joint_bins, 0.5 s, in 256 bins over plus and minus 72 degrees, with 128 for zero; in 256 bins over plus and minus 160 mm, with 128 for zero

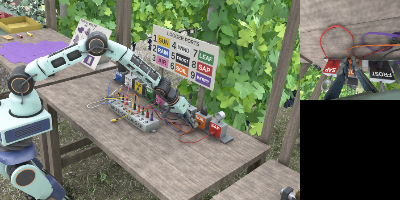R joints 32 57 -5 72 42 16 104, 694 -420 55, 58 -25 -78, 0 95 -31, 11. Torso joints 368. Base. Camera -453 -1362 922, 60 66 -45, 76 -65 5

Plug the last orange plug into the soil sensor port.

117 132 113 120 127 135 144 0 128 128 128 128
